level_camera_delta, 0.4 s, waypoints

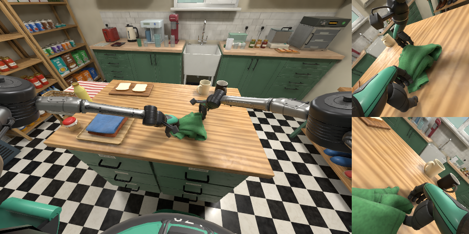R 160 500 523, 0 100 -1, -4 1 100, 44, tips 15 18 124, 21 76 125, 4 76 125, -12 77 122, -28 79 109. L -20 493 383, 1 100 0, -60 0 -80, 35, tips 15 -22 124, 21 -72 125, 4 -72 125, -12 -73 122, -27 -75 109. Base. Head 9 43. Camera 1419, 0 70 71, 100 0 0

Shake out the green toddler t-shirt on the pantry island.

R500506499500500500501t500499500i500499500m500500500r500500500l500500500 L500506499500500500501t500500500i500500500m500501500r500500500l500500500
